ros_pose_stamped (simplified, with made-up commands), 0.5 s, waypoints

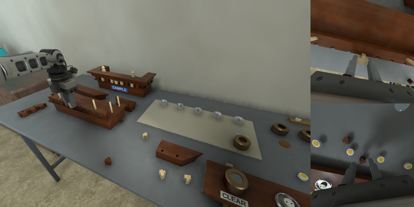R 509 -446 862, 0 0 -100, 47 -88 0, 35. L 433 605 911, -1 0 -100, 1 -100 0, 28. Base. Head 24 33. Camera 122 36 1247, 77 34 -54, 41 -91 0
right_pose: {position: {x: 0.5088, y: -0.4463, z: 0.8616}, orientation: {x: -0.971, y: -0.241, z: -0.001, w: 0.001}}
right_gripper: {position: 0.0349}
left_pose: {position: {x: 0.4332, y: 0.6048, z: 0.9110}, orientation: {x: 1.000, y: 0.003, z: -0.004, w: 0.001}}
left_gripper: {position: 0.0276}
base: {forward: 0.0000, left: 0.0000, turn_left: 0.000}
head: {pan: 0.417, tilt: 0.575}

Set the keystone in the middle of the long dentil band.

left_pose: {position: {x: 0.4342, y: 0.6045, z: 0.8992}, orientation: {x: 1.000, y: 0.003, z: -0.004, w: 0.001}}
left_gripper: {position: 0.0000}
base: {forward: -0.0002, left: 0.0000, turn_left: 0.000}
